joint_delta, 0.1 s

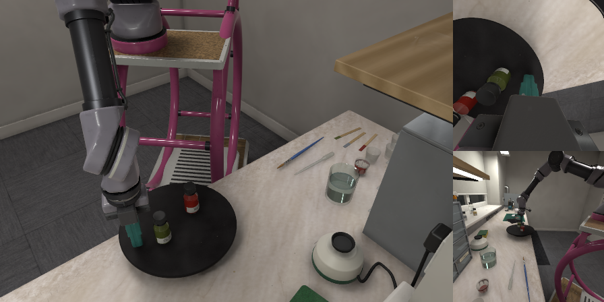R joints -9 61 9 84 -23 42 -11, 851 73 52, -1 0 -100, 40 -92 -1, 0. Camera 1278 316 656, -77 -10 -63, -12 99 0

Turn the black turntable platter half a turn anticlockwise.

R497506498489499503501501
